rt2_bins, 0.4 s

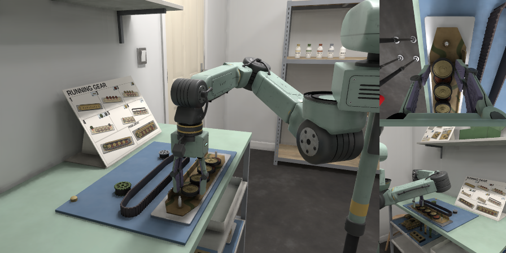R 546 96 53, 0 0 -100, 100 1 0, 55. Base. Camera 302 706 417, 35 -89 -29, -93 -37 -1

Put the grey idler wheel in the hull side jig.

0 149 102 150 128 128 138 146 128 128 128
